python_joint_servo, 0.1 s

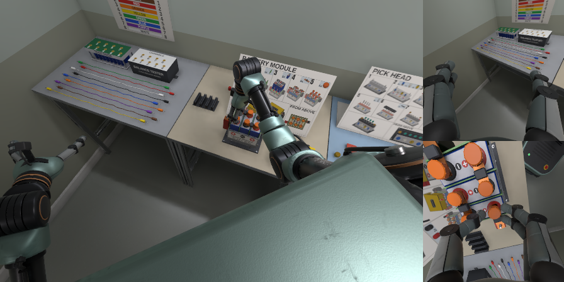R joints 25 13 83 13 -108 -122, 537 -326 165, -1 0 -100, -51 86 1, 26, tips 0 -22 146, 12 20 147, -12 21 147. L joints -13 17 136 0 -55 92, 530 282 348, 93 4 -37, -5 -97 -25, 126, tips 0 75 145, 12 -74 147, -12 -74 147. Torso joints 935. Base. Camera 116 -26 801, 47 -20 -86, -39 -92 0
right.servo_j([0.428, 0.232, 1.448, 0.225, -1.882, -2.130])
right.gripper.move(0.026)
right.move_thumb(0.000, -0.022, 0.146)
right.move_index(0.012, 0.020, 0.147)
right.move_middle(-0.012, 0.021, 0.147)
left.servo_j([-0.225, 0.301, 2.368, 0.003, -0.954, 1.609])
left.gripper.move(0.126)
left.move_thumb(0.000, 0.075, 0.145)
left.move_index(0.012, -0.074, 0.147)
left.move_middle(-0.012, -0.074, 0.147)
torso.move(0.935)
base.move(0.000, 0.000, 0.000)

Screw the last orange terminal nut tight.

right.servo_j([0.431, 0.227, 1.440, 0.216, -1.879, -2.644])
right.gripper.move(0.016)
right.move_thumb(0.000, -0.016, 0.146)
right.move_index(0.012, 0.015, 0.147)
right.move_middle(-0.012, 0.016, 0.147)
